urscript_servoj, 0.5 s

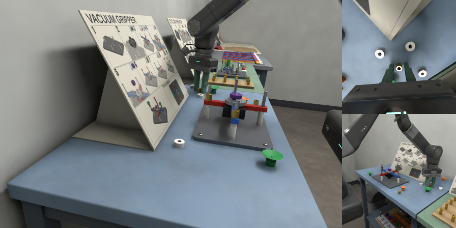R joints 13 53 77 0 50 -70, 589 -192 16, 0 0 -100, 84 -54 0, 28. Torso joints 469. Camera 426 703 257, 27 -89 -36, -95 -31 5
servoj([0.2329, 0.9219, 1.3420, 0.0039, 0.8771, -1.2302])
rq_move(190)
set_torso([0.469])

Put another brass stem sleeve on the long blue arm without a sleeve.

servoj([0.2324, 0.9178, 1.3427, 0.0039, 0.8807, -1.2294])
rq_move(234)
